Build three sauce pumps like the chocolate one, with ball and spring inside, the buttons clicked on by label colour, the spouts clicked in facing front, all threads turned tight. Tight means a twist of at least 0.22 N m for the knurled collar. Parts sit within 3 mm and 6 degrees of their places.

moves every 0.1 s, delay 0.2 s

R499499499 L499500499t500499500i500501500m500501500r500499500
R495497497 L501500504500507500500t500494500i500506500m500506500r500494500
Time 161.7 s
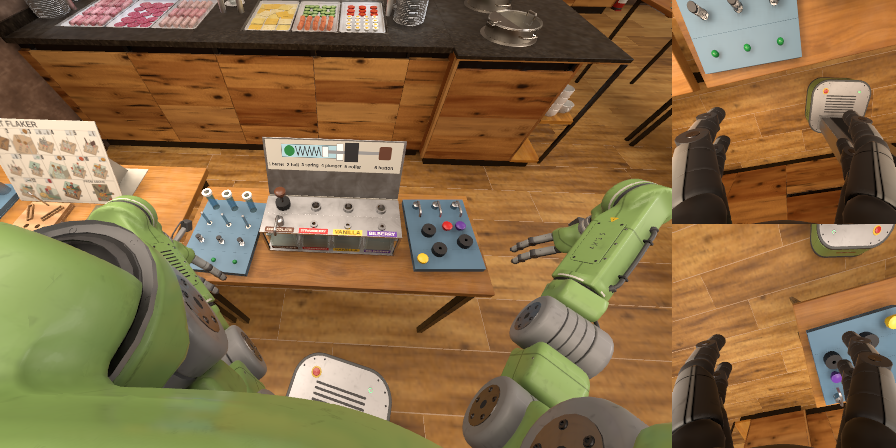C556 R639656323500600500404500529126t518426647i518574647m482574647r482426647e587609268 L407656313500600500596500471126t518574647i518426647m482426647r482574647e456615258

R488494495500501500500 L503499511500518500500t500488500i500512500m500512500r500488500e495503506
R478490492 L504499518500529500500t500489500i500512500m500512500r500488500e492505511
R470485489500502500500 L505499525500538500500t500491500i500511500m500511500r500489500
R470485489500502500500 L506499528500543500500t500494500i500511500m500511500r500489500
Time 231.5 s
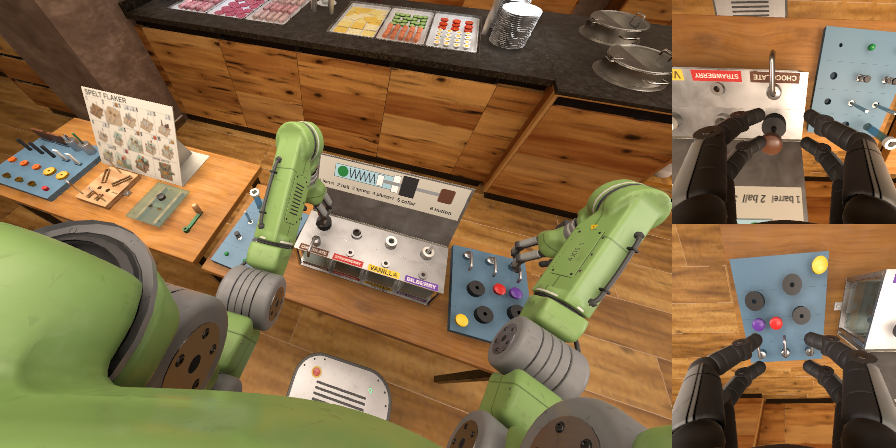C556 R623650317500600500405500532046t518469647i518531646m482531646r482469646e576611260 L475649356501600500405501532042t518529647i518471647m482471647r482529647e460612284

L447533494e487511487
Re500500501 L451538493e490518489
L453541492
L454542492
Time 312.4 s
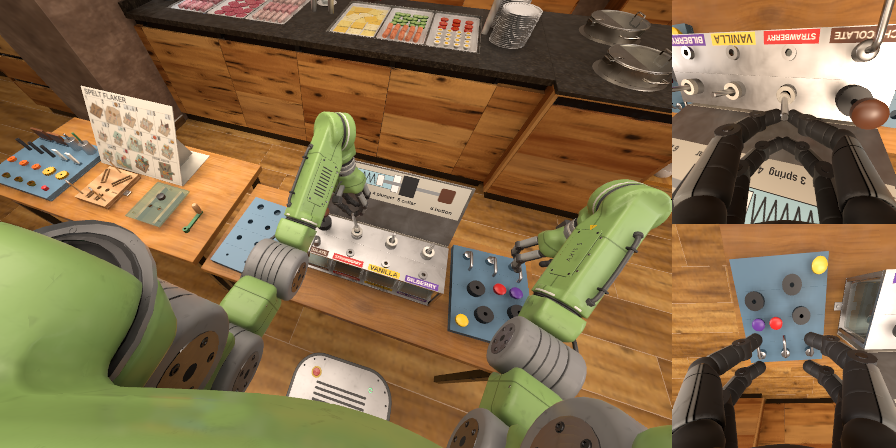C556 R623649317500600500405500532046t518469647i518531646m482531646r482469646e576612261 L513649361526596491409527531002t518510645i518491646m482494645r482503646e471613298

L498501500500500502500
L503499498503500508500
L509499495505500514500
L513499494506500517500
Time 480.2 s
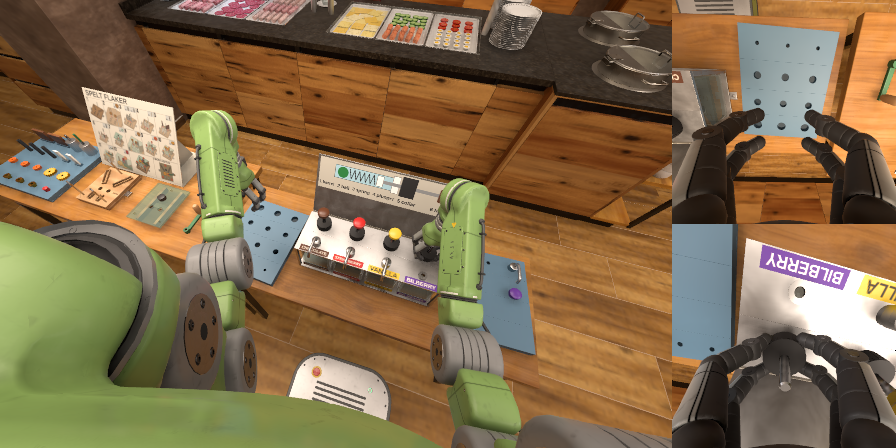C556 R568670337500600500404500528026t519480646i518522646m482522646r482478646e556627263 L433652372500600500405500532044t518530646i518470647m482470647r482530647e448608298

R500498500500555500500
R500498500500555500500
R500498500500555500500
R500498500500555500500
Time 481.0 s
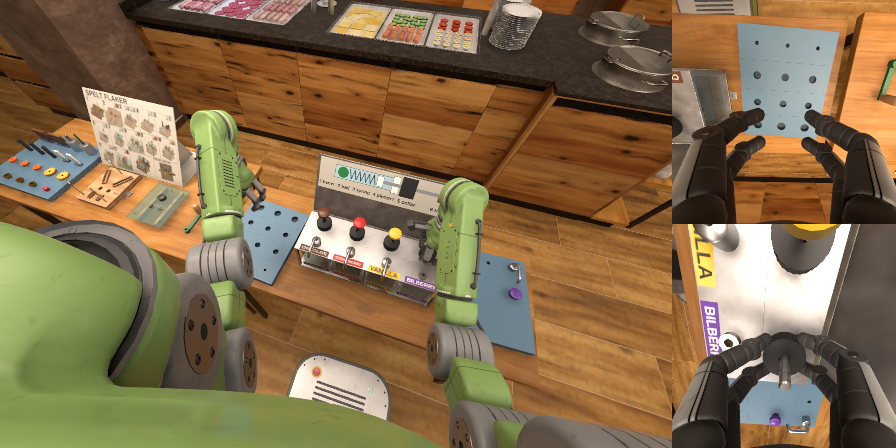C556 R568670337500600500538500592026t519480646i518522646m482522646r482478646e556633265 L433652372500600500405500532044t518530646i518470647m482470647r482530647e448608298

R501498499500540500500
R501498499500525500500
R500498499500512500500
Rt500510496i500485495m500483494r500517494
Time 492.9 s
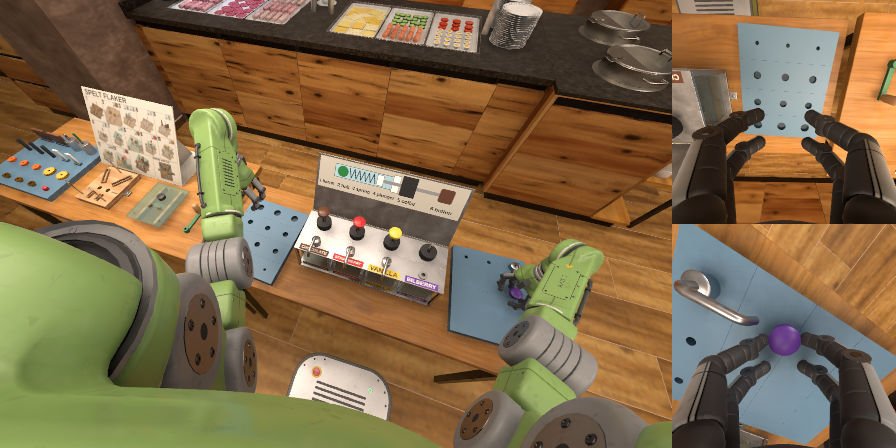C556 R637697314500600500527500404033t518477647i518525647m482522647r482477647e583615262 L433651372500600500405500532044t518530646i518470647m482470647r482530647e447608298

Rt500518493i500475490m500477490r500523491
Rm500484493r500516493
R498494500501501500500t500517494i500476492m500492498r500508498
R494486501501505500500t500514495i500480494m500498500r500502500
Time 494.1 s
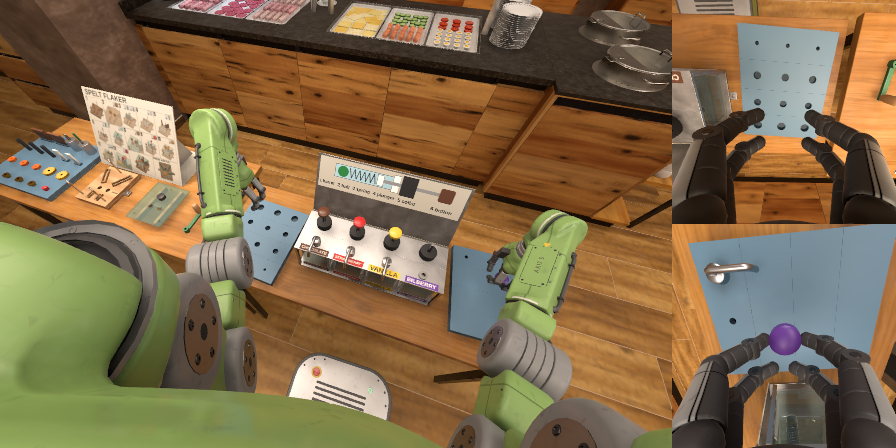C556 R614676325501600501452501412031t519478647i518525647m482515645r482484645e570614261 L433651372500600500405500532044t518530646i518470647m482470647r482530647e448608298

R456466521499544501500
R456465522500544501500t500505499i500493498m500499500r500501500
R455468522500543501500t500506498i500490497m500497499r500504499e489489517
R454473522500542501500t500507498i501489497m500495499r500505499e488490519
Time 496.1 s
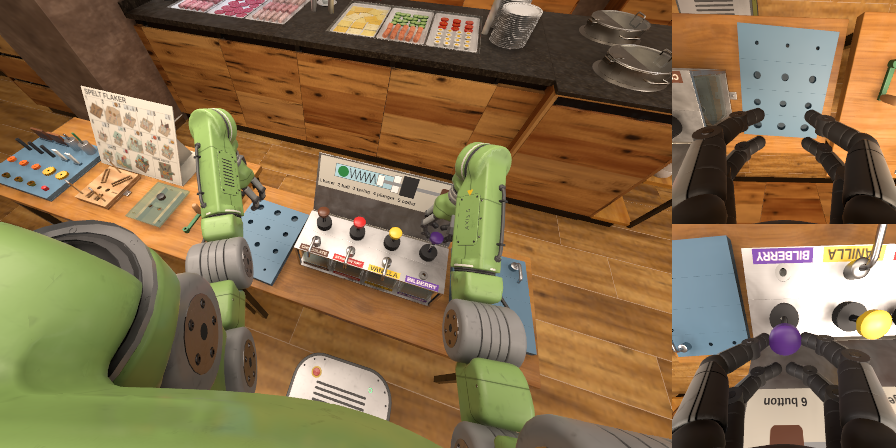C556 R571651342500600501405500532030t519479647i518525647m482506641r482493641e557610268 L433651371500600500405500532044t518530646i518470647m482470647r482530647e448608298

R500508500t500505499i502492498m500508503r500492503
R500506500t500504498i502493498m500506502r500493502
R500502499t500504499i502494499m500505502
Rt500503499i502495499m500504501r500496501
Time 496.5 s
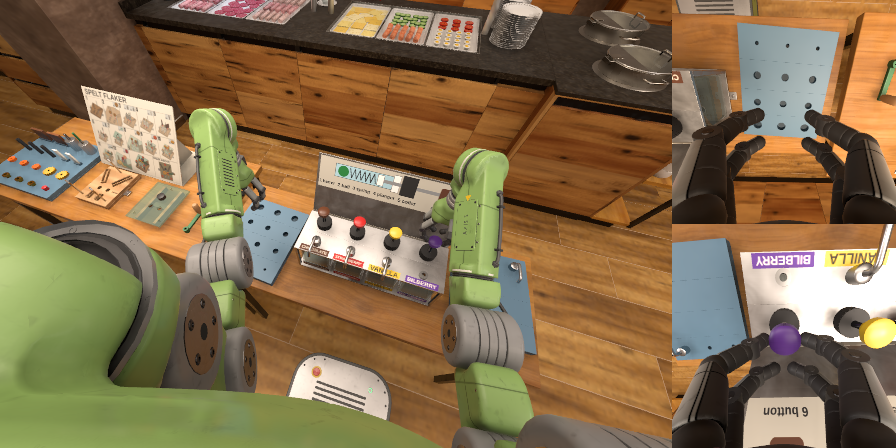C556 R570654341500600500405500532031t519478647i518525647m482513644r482485644e557612268 L433651372500600500405500532044t518530646i518470647m482470647r482530647e448608298

Rt500505499i502493498m500501500r500500501
Rt500509497i502488496m500494498r500505498
Rt500504499i501494499m500497499r500503499
Rt500499500i500501500m500501500r500499500
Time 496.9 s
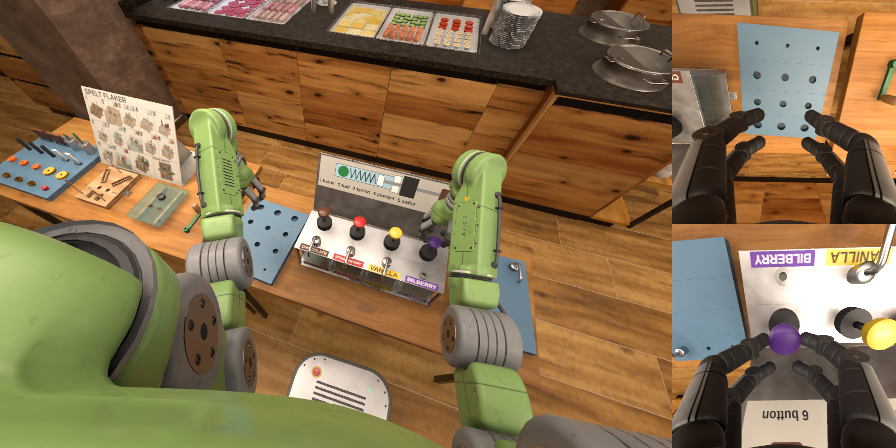C556 R570654341500600500405500532031t519478647i518525647m482517645r482482646e557612268 L433651372500600500405500532044t518530646i518470647m482470647r482530647e448608298

Rm500504501r500496501
Rt500498500i500502500m500505501r500495501
Rt500498500i500502500m500504501r500496500
Rt500497500i500503500m500504501r500496500
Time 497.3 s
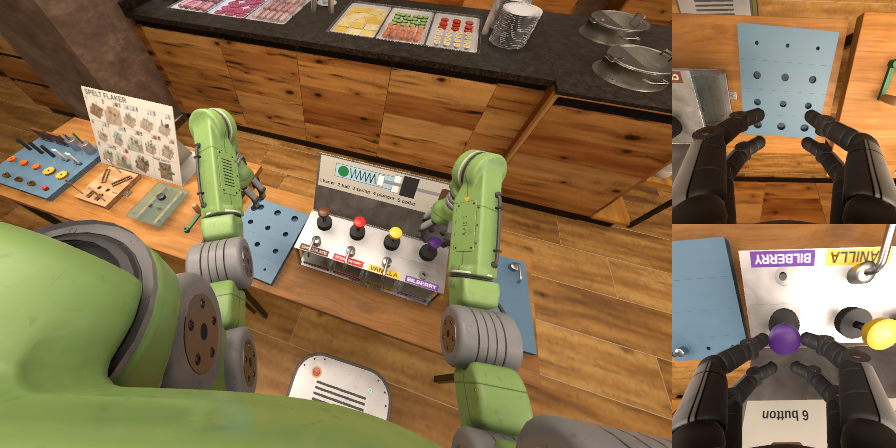C556 R570654341500600500405500532034t519476647i518526647m482516645r482482645e557612268 L433651372500600500405500532044t518530646i518470647m482470647r482530647e448608298

R501496498t500495500i500505500m500510501r500492501
R501489498i500503500m500510501r500492501
R500487499i500501499r500493501
R500489499
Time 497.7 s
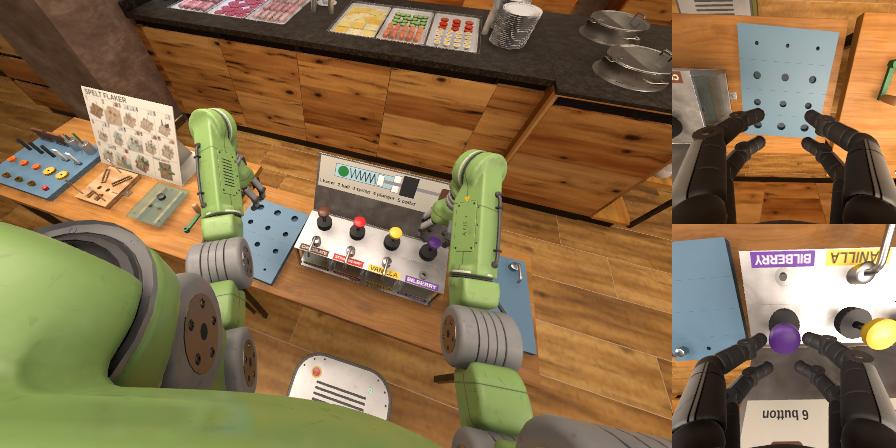C556 R570653341500600500405500532042t519472647i518530647m482523646r482476646e557611268 L433651372500600500405500532044t518530646i518470647m482470647r482530647e448608298

R500493499i500499500m500502500
hold
hold
Rt500506499i500495500m500495500r500504500
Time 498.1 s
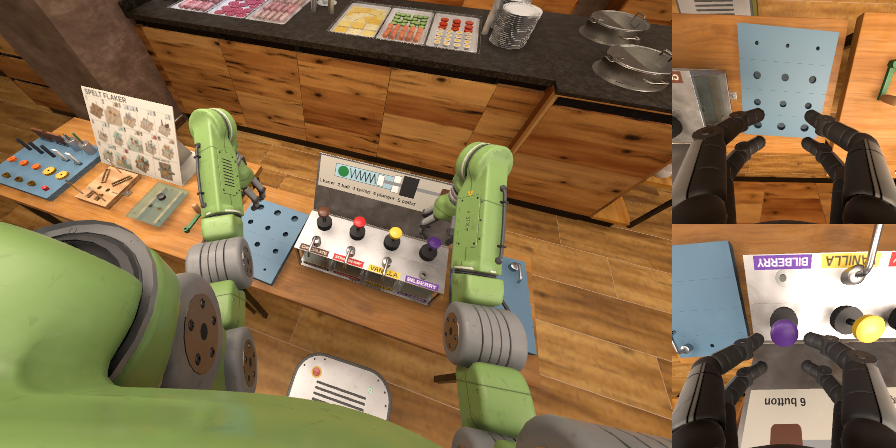C556 R570649341500600500405500532043t519470647i518530647m482529647r482471646e557609268 L433651372500600500405500532044t518530646i518470647m482470647r482530647e448608298

hold
Rt500506500i500495500m500495500r500504500
Rt500505500i500495500m500495500r500504500
Rt500504500i500495500m500495500r500504500
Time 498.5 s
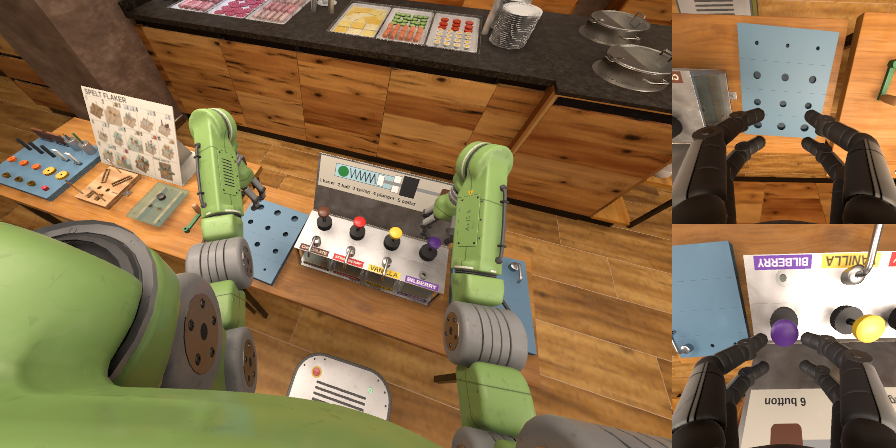C556 R570649341500600500405500532033t519476646i518525647m482525647r482475646e557609268 L433651372500600500405500532044t518530646i518470647m482470647r482530647e448608298

Rt500505500i500495500m500495500r500504500
Rt500505500i500495500m500495500r500504500
Rt500505500i500495500m500495500r500504500
Rt500505500i500495500m500495500r500504500
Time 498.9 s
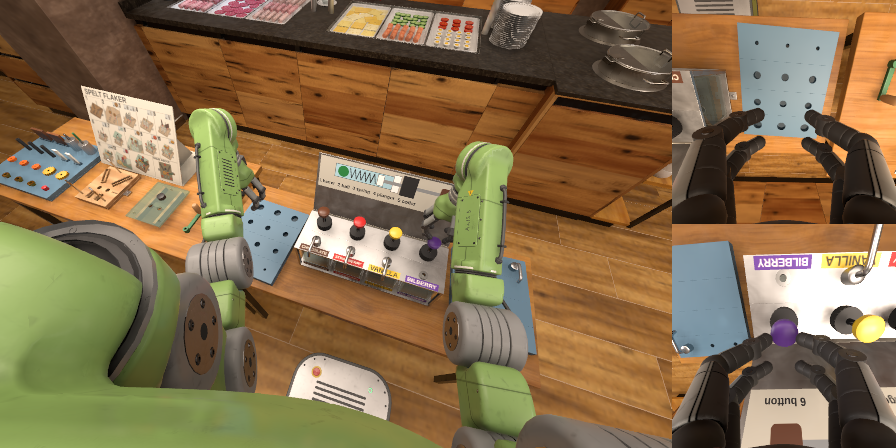C556 R570649341500600500405500532022t519482647i518520647m482519647r482479646e557609268 L433651372500600500405500532044t518530646i518470647m482470647r482530647e448608298

Rt500505500i500495500m500495500r500504500
Rt500505500i500495500m500495500r500504500
Rt500505500i500495500m500495500r500504500
Rt500505500i500494500m500495500r500504500
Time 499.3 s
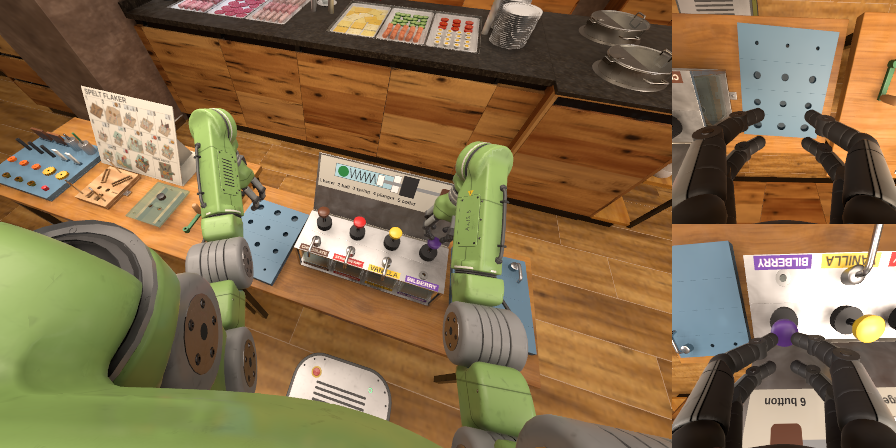C556 R570649341500600500405500532010t519488647i518514647m482514647r482484646e557609268 L433651372500600500405500532044t518530646i518470647m482470647r482530647e448608298

Rt500505500i500494500m500495500r500504500
Rt500505500i500494500m500495500r500504500
Ri500495500m500495500r500504500
R501501498m500496500r500504500
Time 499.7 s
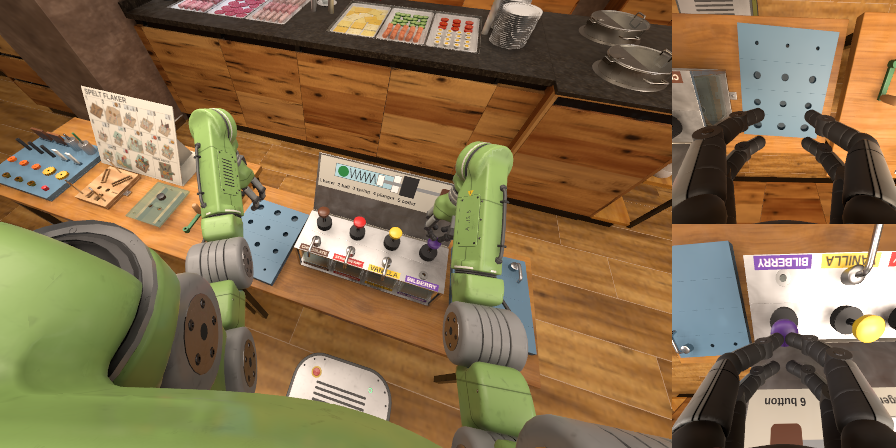C556 R570649341500600500405500532000t519494647i518508647m482508647r482488646e557609268 L433651372500600500405500532044t518530646i518470647m482470647r482530647e448608298

R501505498i500496499r500504500
R501508499r500504501
R501509499r500505500
R500512498t500508496i500489495m500490495r500509496
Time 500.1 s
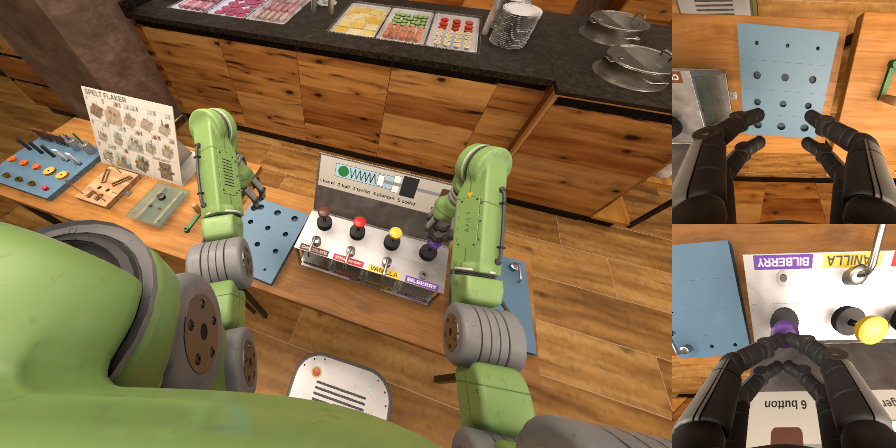C556 R571650342500600501405500532000t519494647i518507647m482505647r482491647e557610268 L433651372500600500405500532044t518530646i518470647m482470647r482530647e448608298

R500515498t500520489i500472484m500473483r500525484
R501518498t500530480i500459469m500459468r500538470
R501518498t500532478i500457466m500457465r500540467
R501518498t500531479m500458466r500540469
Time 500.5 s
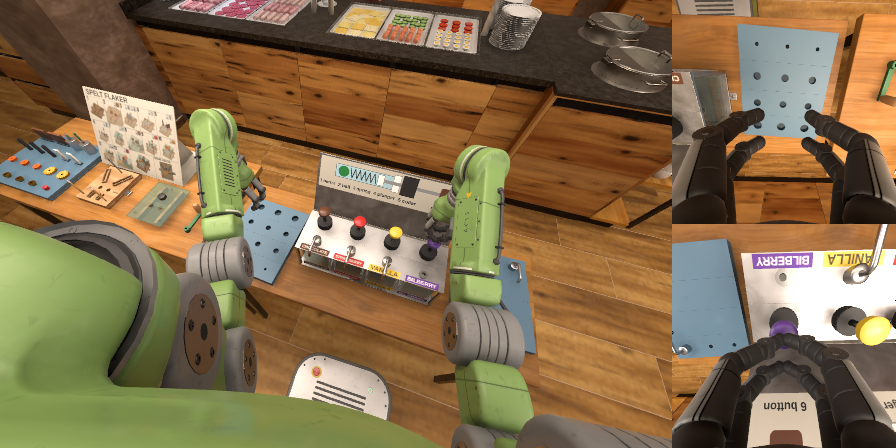C556 R571652343500600501405500532000t519496646i518505646m482504646r482494646e558611270 L433651372500600500405500532044t518530646i518470647m482470647r482530647e448608299

Ri500457467
hold
hold
R501507498t500527483i500461472m500462471r500536473
R501495499t500511493i500479488m500480487r500519488
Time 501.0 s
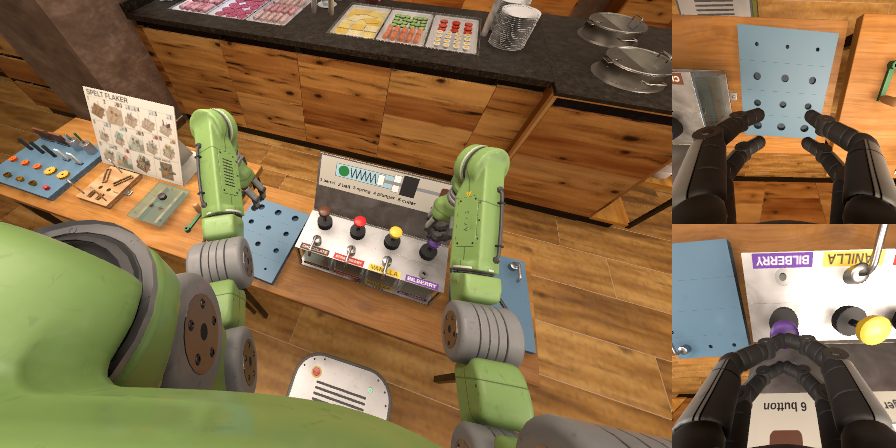C556 R571651343500600500405500532000t519497645i518505645m482503646r482494645e558611271 L433651372500600500405500532044t518530646i518470647m482470647r482530647e448608300

R502484500t500493500i500503499m500505499r500497499
R506476499t500486501i500513501m500514501r500488501
R520482494m500514501
R536494492
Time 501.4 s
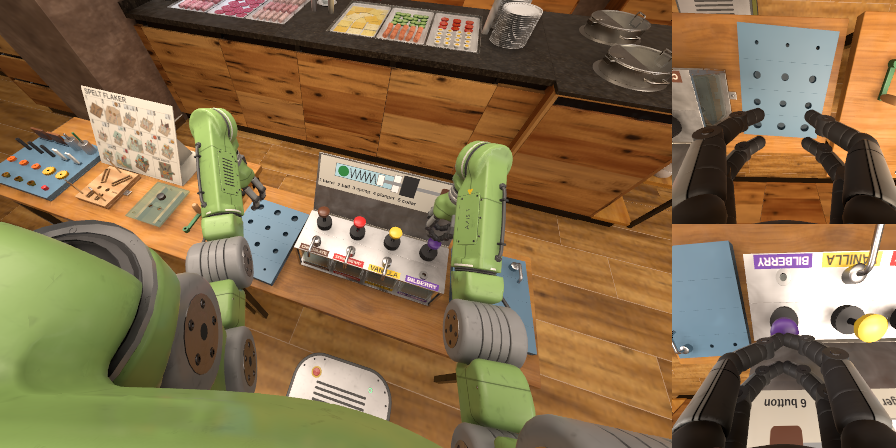C556 R571647342500600500405500532000t519492645i518506645m482506645r482493645e558606268 L433651371500600500405500532044t518530646i518470647m482470647r482530647e447608297

R549508492500499500500e518494500 Le500501501
R556518492
R557526492500499500500
R556531492
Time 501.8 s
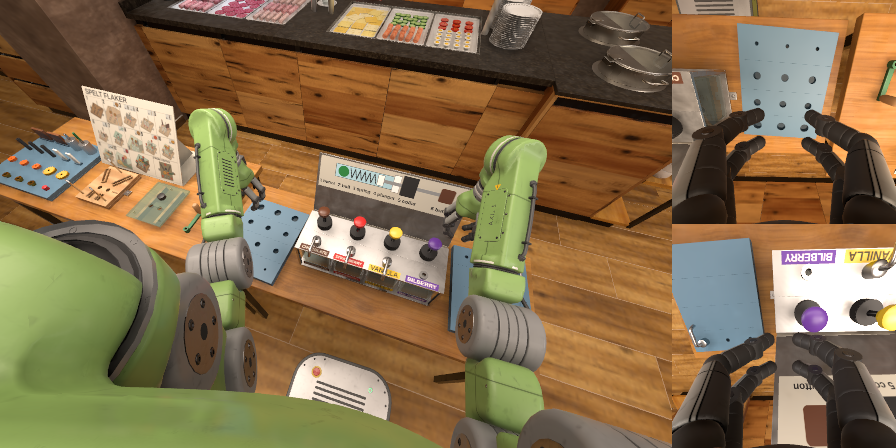C556 R588648340500600500405500531020t519482646i518518647m482518646r482483646e565606269 L433652372500600500405500532044t518530646i518470647m482470647r482530647e448609299

R554532492500499499500
R554532491501499499500
R554532491501499499500
R554532492
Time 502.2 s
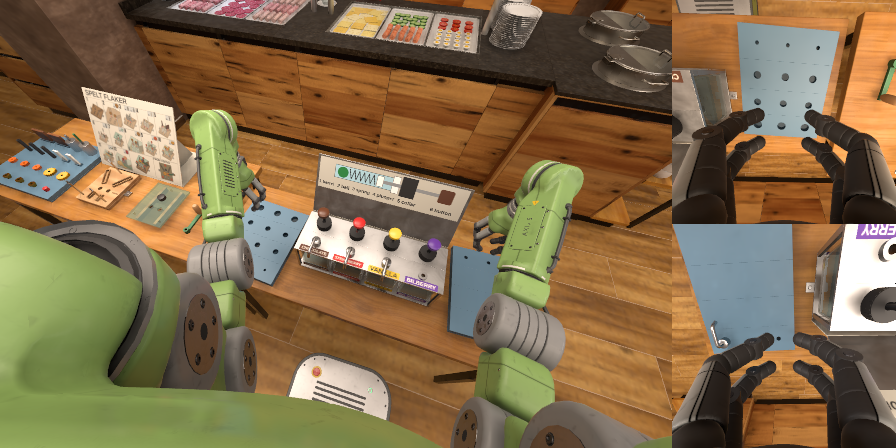C556 R612661336499600499405500530020t519482646i518518647m482518646r482482646e575610270 L433652371500600500405500532044t518530646i518470647m482470647r482530647e447609298

R554532492501499499500
R552531493
R542525494501499499500
R531518495
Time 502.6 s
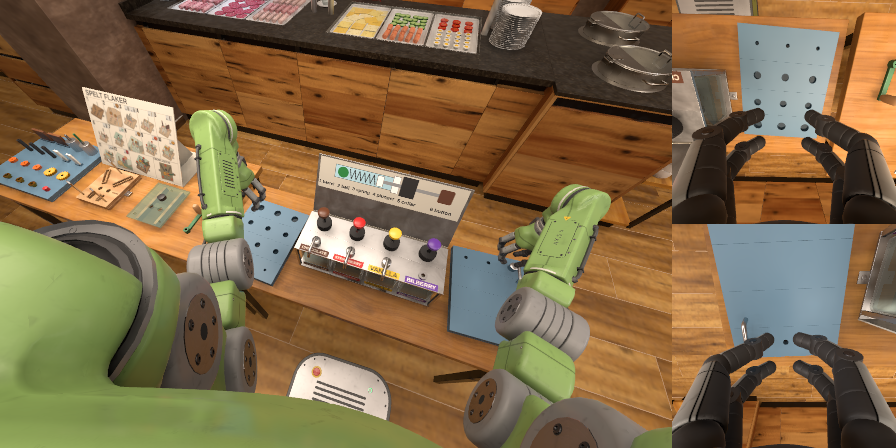C556 R636676333499600500404499529020t519482646i518518647m482518646r482482646e589611274 L433652372500600500405500532044t518530646i518470647m482470647r482530647e447609298

R518510497
R508504498
R502501499
R500499499
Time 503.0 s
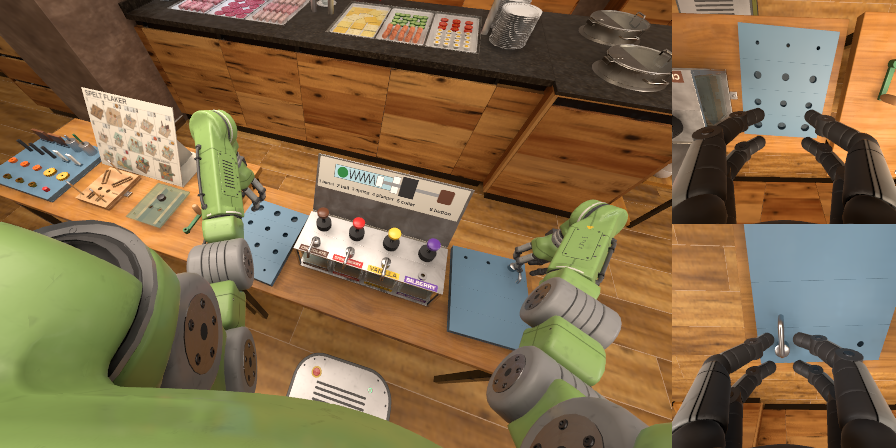C556 R648683331499600500404499528020t519482646i518518647m482518646r482482646e595608276 L432652371500600500405500532044t518530646i518470647m482470647r482530647e447609298

hold
hold
hold
hold
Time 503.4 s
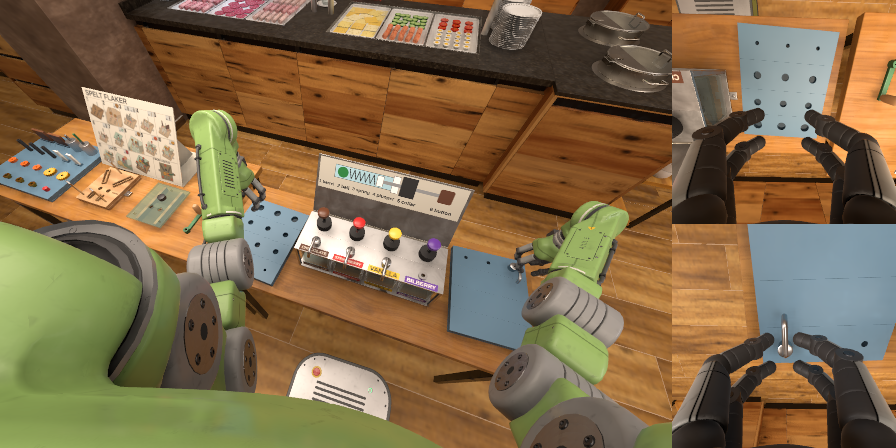C556 R648683331500600500404500528020t519482646i518518647m482518646r482482646e595609276 L433652371500600500405500532044t518530646i518470647m482470647r482530647e447609298

hold
R498499499
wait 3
R500507499e501507502
R500515499
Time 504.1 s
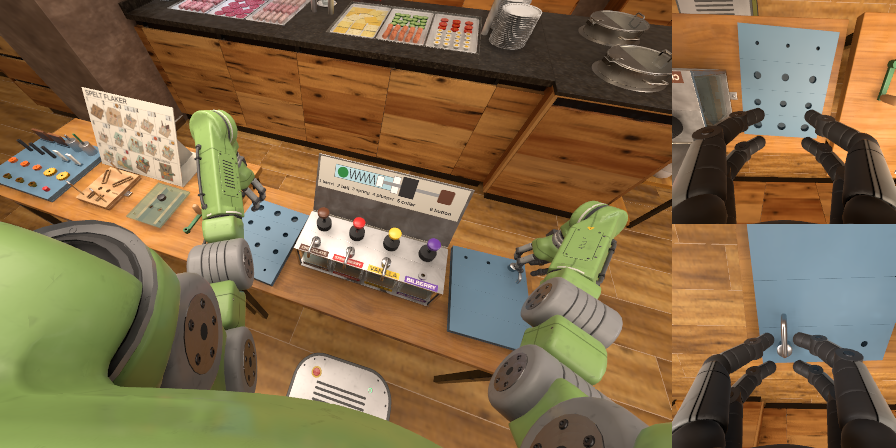C556 R648683331500600500404500528020t519482646i518518647m482518646r482482646e595609276 L433652371500600500405500532044t518530646i518470647m482470647r482530647e447609298

R499517498
R500514499
R499511498
R499505499
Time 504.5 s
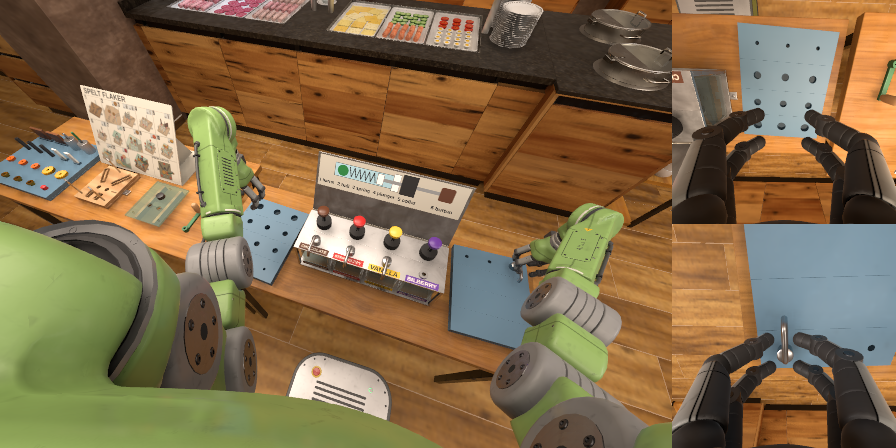C556 R648688331500600500404500528020t519482646i518518647m482518646r482482646e595610277 L433650371500600500405500532044t518530646i518470647m482470647r482530647e447608298

hold
R499500499
hold
hold
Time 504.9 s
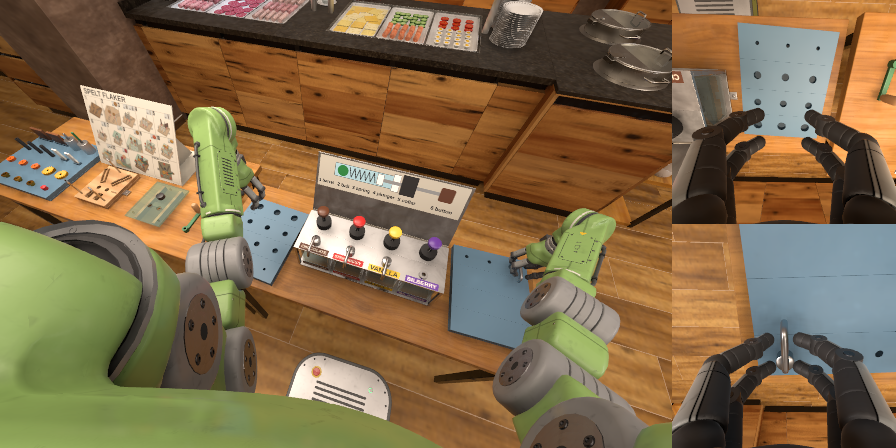C556 R648690331500600500404500528020t519482646i518518647m482518646r482482646e596610277 L433650371500600500405500532044t518530646i518470647m482470647r482530647e447608298

R499499499500499500500t500503500i500497500m500498500r500502500
Rt500505500i500495500m500495500r500504500
Ri500495500r500505500
Rt500505500i500495500m500495500r500505500
Rt500505500i500495500m500495500r500505500
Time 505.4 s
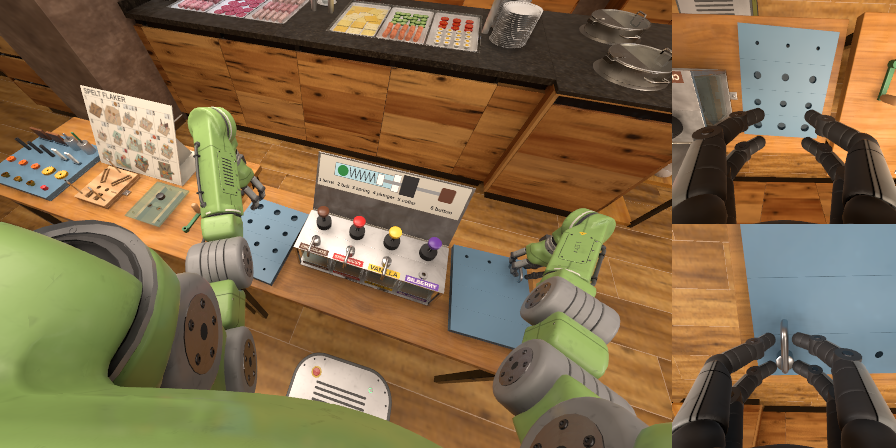C556 R648690331500600500404500527014t519485646i518515647m482516646r482485646e596610277 L433650371500600500405500532044t518530646i518470647m482470647r482530647e447608298

Rt500505500i500495500m500495500r500505500
Rt499500500i500499500m500495500r500505500
Rt500503498i500494497m500495498r500505498
Rt500510495i500485492m500486493r500513493
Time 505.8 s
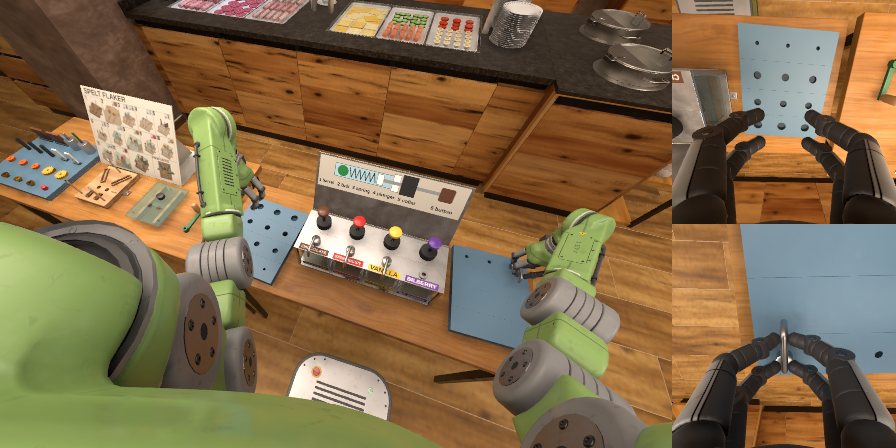C556 R648690331500600500404500527006t519490647i518512647m482512647r482489647e596610277 L433650371500600500405500532044t518530646i518470647m482470647r482530647e447608298

Rt500517492i500477488m500478488r500522488
Rt500517492i500476488m500477487r500523487
R499497499
R499489499m500478488
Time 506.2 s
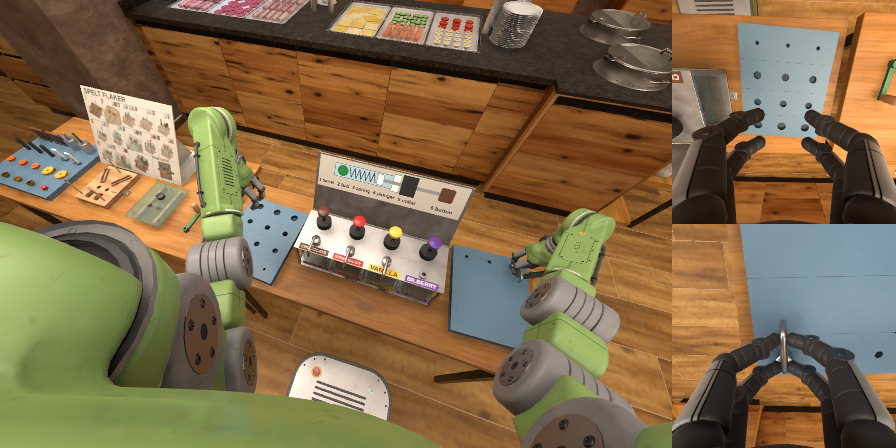C556 R648690331500600500404500527003t519491646i518510646m482510646r482490646e595610277 L433650371500600500405500532044t518530646i518470647m482470647r482530647e447608298

R497480499
R487478497500501500500
R474479494
R460478491
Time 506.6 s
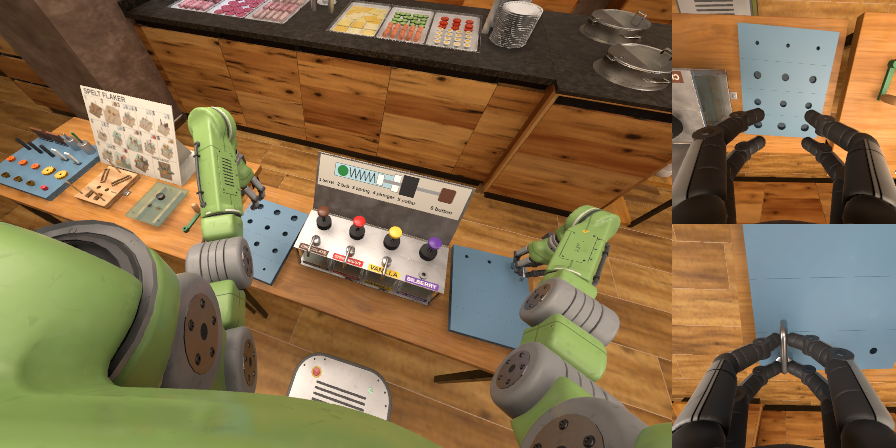C556 R647685331500600500404500528003t519491646i518510646m482510646r482490646e593611275 L432650371500600500405500532044t518530646i518470647m482470647r482530647e447608298

R449476489
R444476488
R443476488499501501500
R444476488
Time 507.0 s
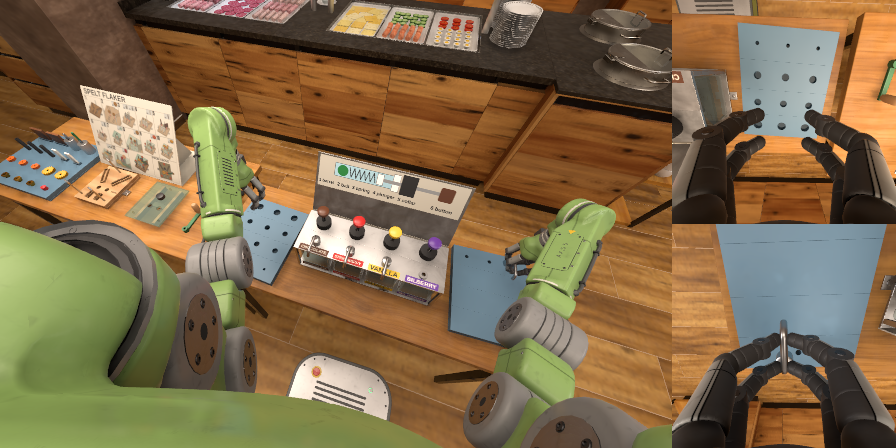C556 R629675328501600501404500528003t519491646i518510646m482510646r482490646e578617265 L433650371500600500405500532044t518530646i518470647m482470647r482530647e447608298

R444476488
R444476488
R444476488499501501500
R444477488
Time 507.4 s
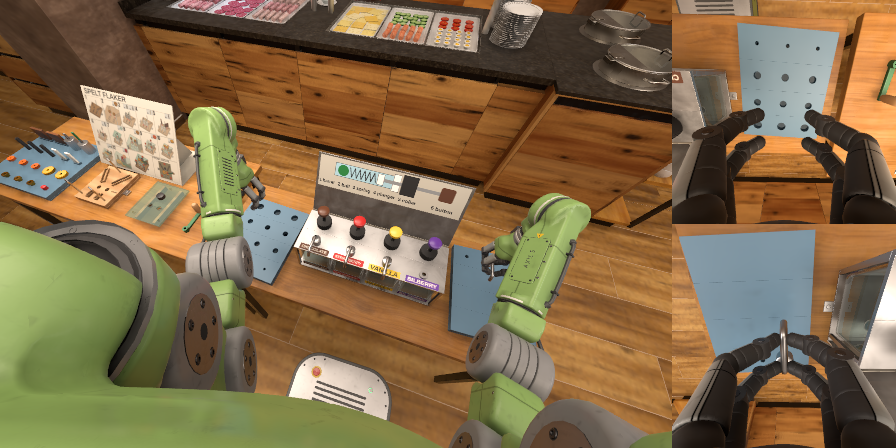C556 R605664323501600501404500529003t519491646i518510646m482510646r482490646e565618256 L433650372500600500405500532044t518530646i518470647m482470647r482530647e448608298

R444478488
R443485488
R444494488499501501500e485495481 Le500501501
R454501490e489499485
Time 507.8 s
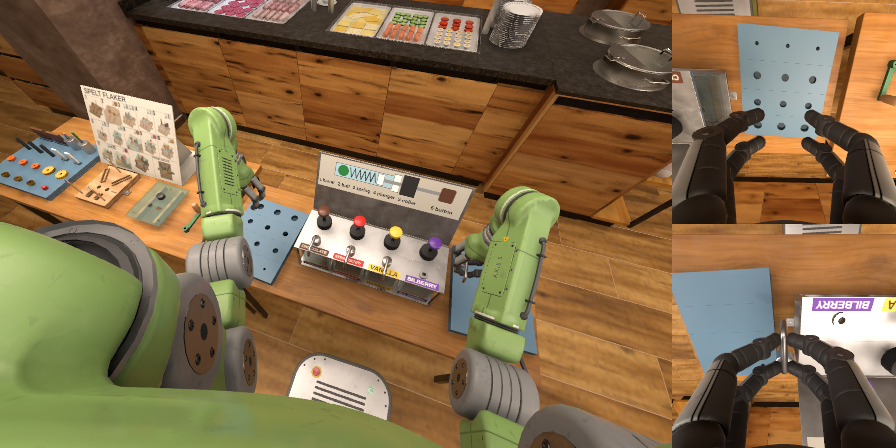C556 R580654318501600501405501530003t519491646i518510646m482510646r482490646e555616247 L433650372500600500405500532044t518530646i518470647m482470647r482530647e448608299

R468505492e494503490
R480506495
R490503497500500501500
hold
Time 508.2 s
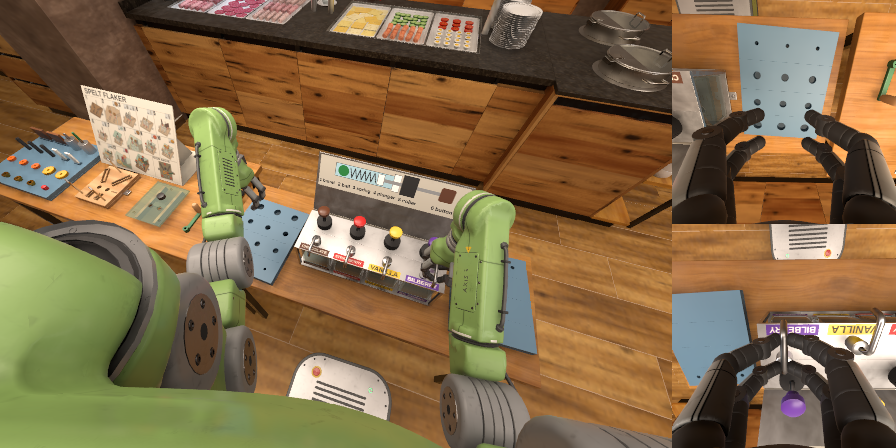C556 R563655315501600500405501531003t519491646i518510646m482510646r482490646e552616242 L433650372500600500405500532044t518530646i518470647m482470647r482530647e448608299

hold
hold
hold
hold
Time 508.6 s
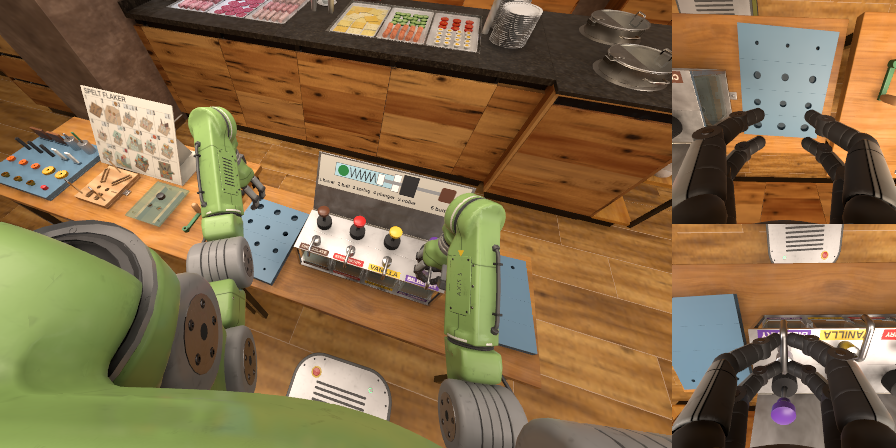C556 R561656314500600500405500531003t519491646i518510646m482510646r482490646e552616241 L433650372500600500405500532044t518530646i518470647m482470647r482530647e448608299

R501500499
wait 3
R500501498
R500502498
R500503498
R500504498
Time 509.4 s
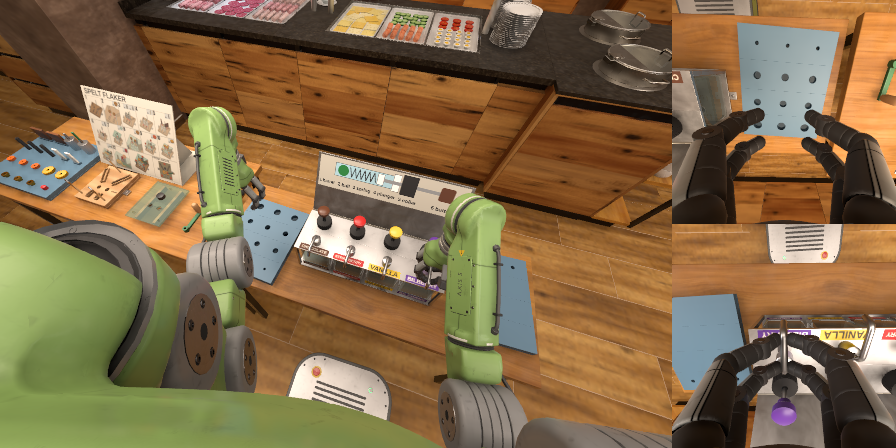C556 R561656314500600500405500531003t519491646i518510646m482510646r482490646e552617241 L433650372500600500405500532044t518530646i518470647m482470647r482530647e448608299

R500507499
R501509499
R501506499
R501504499
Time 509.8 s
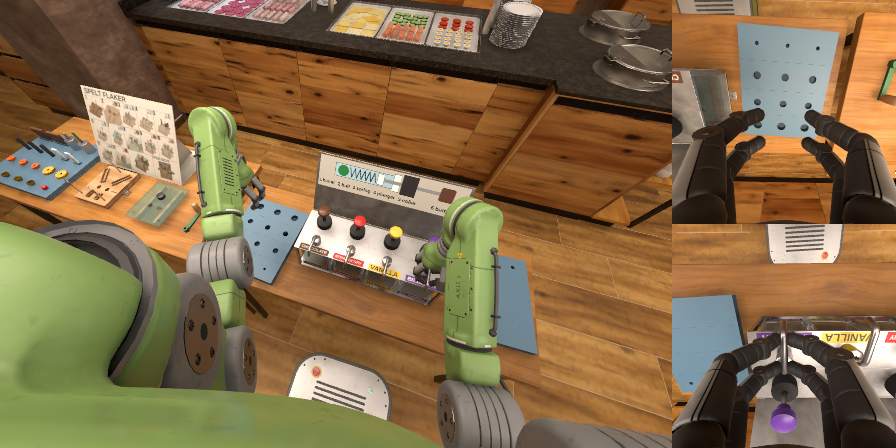C556 R561659314500600500405500531003t519491646i518510646m482509646r482491646e552619241 L433650372500600500405500532044t518530646i518470647m482470647r482530647e448608299

hold
hold
Rt500513494i500483492m500483492r500517492
R500500498t500504498i500494498m500494498r500506498
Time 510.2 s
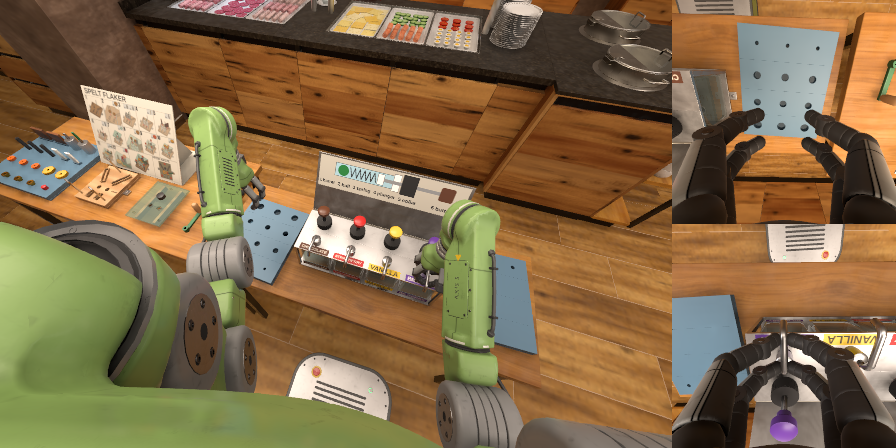C556 R561660314500600500405500531003t519491646i518510646m482510646r482491645e552619241 L433650372500600500405500532044t518530646i518470647m482470647r482530647e448608299

R500501499t500499500i500501500m500501500r500499500
Rt500499500i500501500m500501500r500499500
R501500499t500498500i500501500m500501500r500499500
R501501499t500498500i500502500m500502500r500498500
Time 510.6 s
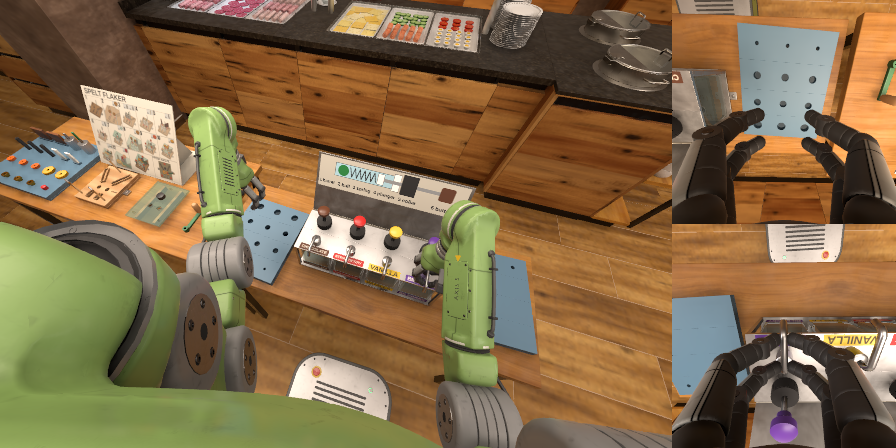C556 R561661314500600500405500531006t519489646i518511647m482511646r482489646e552620241 L433650372500600500405500532044t518530646i518470647m482470647r482530647e448608299

R501504502t500497499i500503499m500503499r500497499
R502506504
R502507504t500498500i500502500m500502500r500498500
R502505503
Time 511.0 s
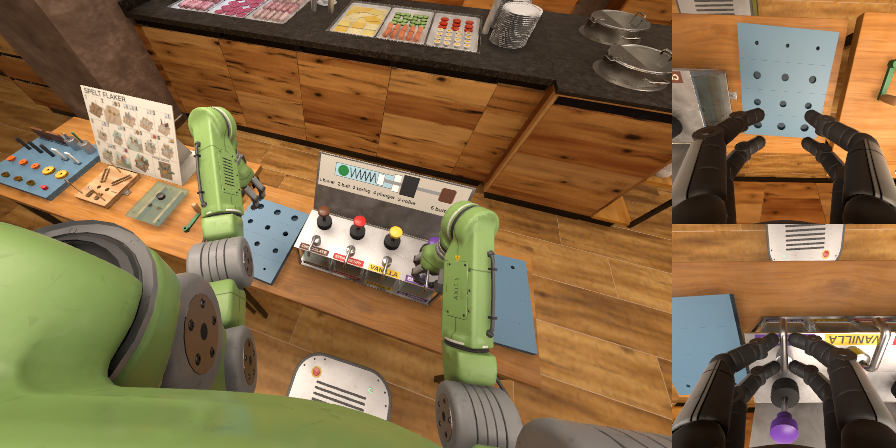C556 R561662315500600500405500531011t519486646i518514646m482514646r482487646e552621242 L433650372500600500405500532044t518530646i518470647m482470647r482530647e448608299

R501503501t500499501i500501501m500501501r500499501
Rr500499501
hold
hold
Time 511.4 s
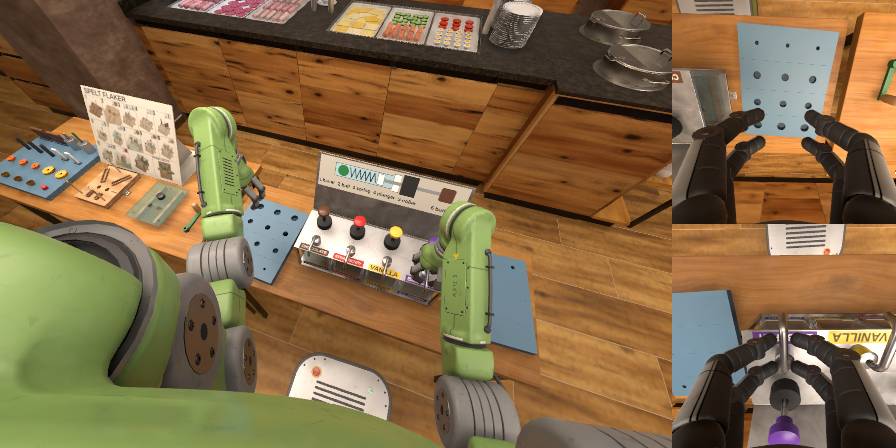C556 R562664316500600500405500531015t519485647i518516647m482516646r482484646e552622243 L433650372500600500405500532044t518530646i518470647m482470647r482530647e448608299

Rt500505500i500495500m500495500r500505500
hold
Rt500505500i500494500m500495500r500505500
Rt500505500i500494500m500499500r500501500
Rt500505500i500494500m500500499
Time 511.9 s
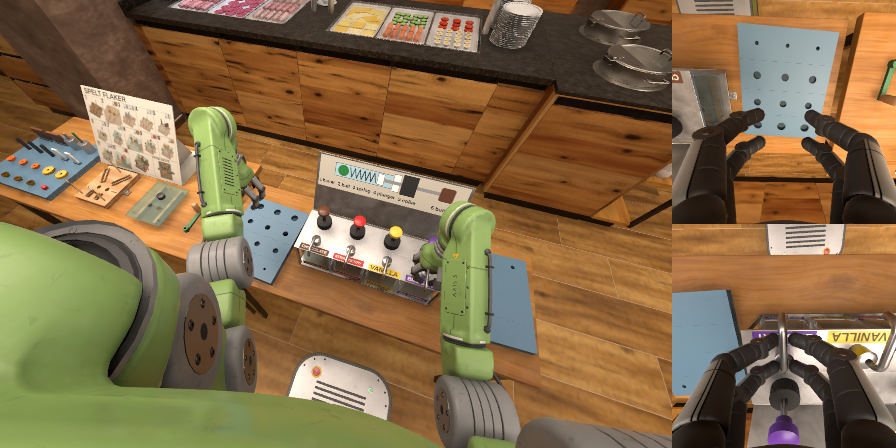C556 R562664316500600500405500531006t519489647i518511647m482513647r482487647e552622243 L433650372500600500405500532044t518530646i518470647m482470647r482530647e448608299

Rt500505500i500494500
R501502499t500503498i500495497m500493497r500507497
R501506499t500504497i500492496m500489497r500511496
R501510499
